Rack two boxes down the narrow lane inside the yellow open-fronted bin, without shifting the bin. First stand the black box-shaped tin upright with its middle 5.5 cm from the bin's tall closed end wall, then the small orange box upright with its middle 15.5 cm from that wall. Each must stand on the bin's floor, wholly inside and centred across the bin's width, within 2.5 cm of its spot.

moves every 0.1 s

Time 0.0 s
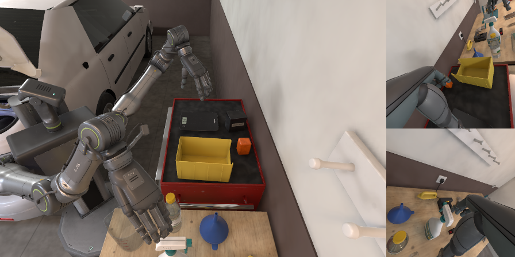C542 R472635318500600500568500427114t518487647i525624648m505625649r485625645l467623622e396643338 L501630462500600500432500573114t518513647i525376648m505376649r485375645l467377622e456628542

R498499500 L498499500
R498498500 L498498500
R498495500e500495502 L498495500e502497499
R498491500e500492501 L498491500e502493499
R498486500e501487501 L498486500e504489499
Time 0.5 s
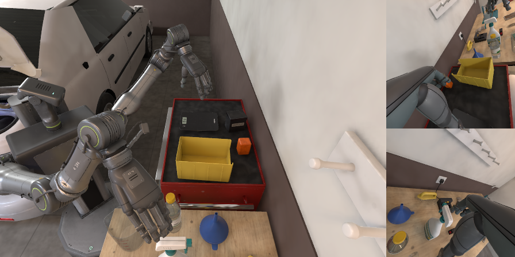C542 R472633318500600500568500427114t518487647i525624648m505625649r485625645l467623622e396642339 L501628462500600500432500573114t518513647i525376648m505376649r485375645l467377622e455626542

R498482500e501483501 L498482500e503484499
R498478500e501478501 L498477500e503480499
R498474501e500474502 L498473500e501475499
R497470501e500469503 L498469500e496468499
R497466501e499464504 L498465500e489461499
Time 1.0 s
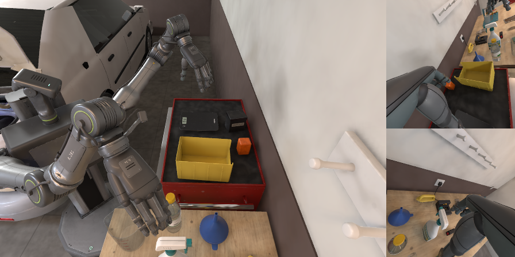C542 R472623318500600500568500427114t518487647i525624648m505625649r485625645l467623622e396632339 L501618462500600500432500573114t518513647i525376648m505376649r485375645l467377622e455617542

R497466500e499465503 L498466501e491462499
R497469500e499468503 L498469501e497469499
R498473500e500472502 L498473500e502475499
R499474500e500473502 L499474500e502476499
R499475500e501474501 L499475500e503476499
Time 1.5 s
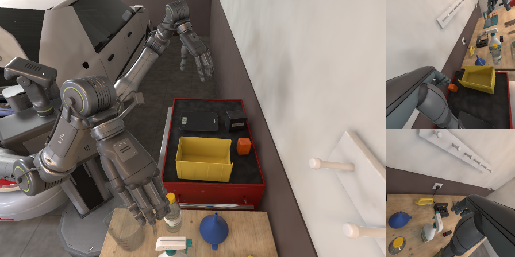C542 R472610318500600500568500427114t518487647i525624648m505625649r485625645l467623622e395619339 L501605462500600500432500573114t518513647i525376648m505376649r485375645l467377622e452602542

R498473500e500473501 L498473500e501475499
R497472500e500472502 L497472500e500473499
R497472500e500473502 L497472500e501474499
R497474500e501474501 L498474500e504476499
R498473500e501473501 L498473500e503475499
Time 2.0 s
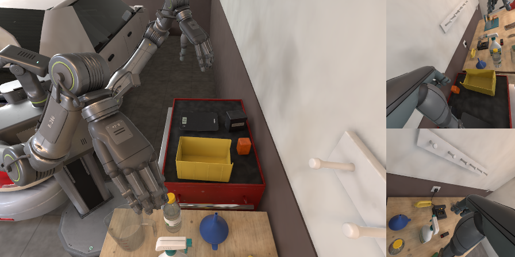C542 R472599318500600500568500427114t518487647i525624648m505625649r485625645l467623622e395608339 L501594462500600500432500573114t518513647i525376648m505376649r485375645l467377622e452591542

R498472500e500471502 L499472500e501473499
R498472500e500471502 L498472500e500473499
R497473500e500473502 L497473500e502475499
R497475500e501475501 L497474500e504477499
R498473500e501473502 L498473500e502475499
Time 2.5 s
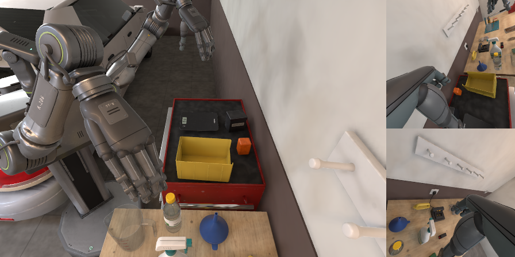C542 R472587318500600500568500427114t518487647i525624648m505625649r485625645l467623622e395596339 L501582462500600500432500573114t518513647i525376648m505376649r485375645l467377622e452580542

R498474501e501473502 L498473500e503476499
R498472501e500472502 L498472501e502474499
R497472501e500472502 L497472501e501474499
R497473500e500473502 L498473500e502475499
R497472500e500471502 L498472500e500472499
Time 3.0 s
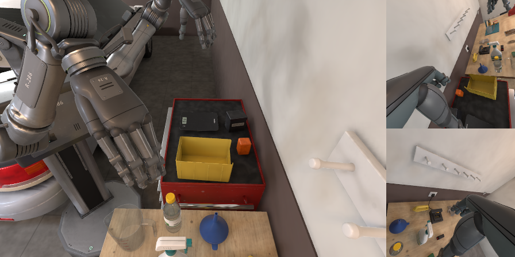C542 R472576318500600500568500427114t518487647i525624648m505625649r485625645l467623622e395585339 L501571462500600500432500573114t518513647i525376648m505376649r485375645l467377622e452568542

R498472500e500472502 L498472500e501473499
R498473500e500472502 L498473500e502474499
R498473500e500472502 L498473500e502475499
R497473500e500473502 L498473500e502475499
R497472500e500472502 L498472500e501473499
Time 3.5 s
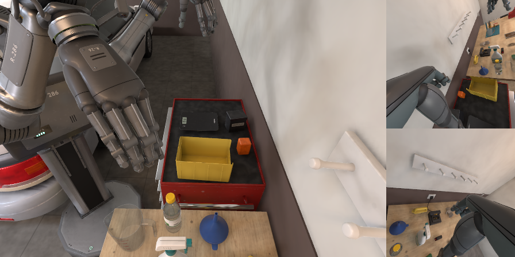C542 R472564318500600500568500427114t518487647i525624648m505625649r485625645l467623622e395573339 L501559462500600500432500573114t518513647i525376648m505376649r485375645l467377622e452557542

R497472500e500472502 L497472500e502474499
R497472500e500472502 L497472500e502474499
R498473500e501473502 L497473501e504476499
R498476501e501476501 L498476501e508481499
R498480501e502481500 L498480501e514488499
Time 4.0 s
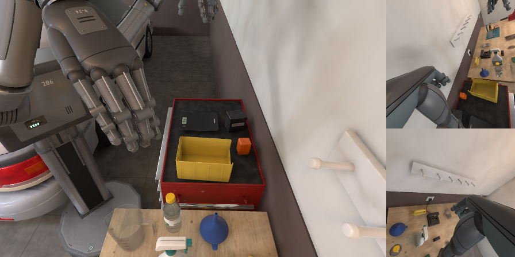C542 R472553318500600500568500427114t518487647i525624648m505625649r485625645l467623622e395562339 L501548462500600500432500573114t518513647i525376648m505376649r485375645l467377622e453546542

R498485501e502485500 L498484500e512491499
R498490500 L498489500e507493499
R497494500 Le501494499
hold
hold
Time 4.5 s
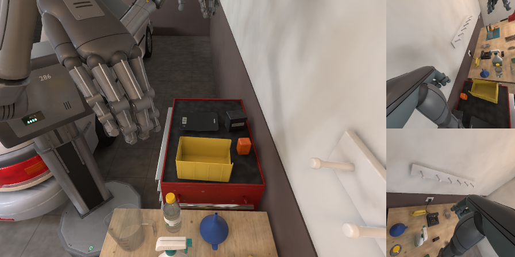C542 R472550318500600500568500427114t518487647i525624648m505625649r485625645l467623622e396559338 L501545462500600500432500573114t518513647i525376648m505376649r485375645l467377622e456543542

R497498500
hold
hold
hold
Li499500500m500506500r500501500
